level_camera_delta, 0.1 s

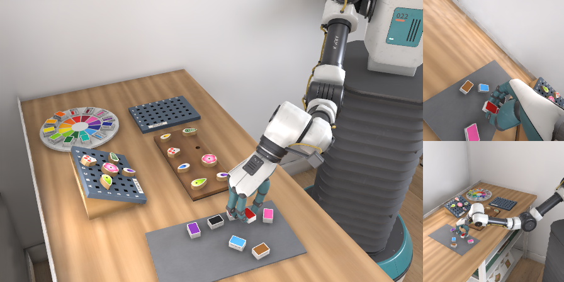R 89 654 636, 0 100 0, -82 0 -57, 18, tips 15 32 124, 23 64 125, 6 64 125, -10 40 61, -21 40 55. Base. Camera 703, 1 58 81, 100 -1 0

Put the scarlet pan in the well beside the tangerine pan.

R474465517500499500485t501512497i499494498m500494498r500500498l500500498 B500500500
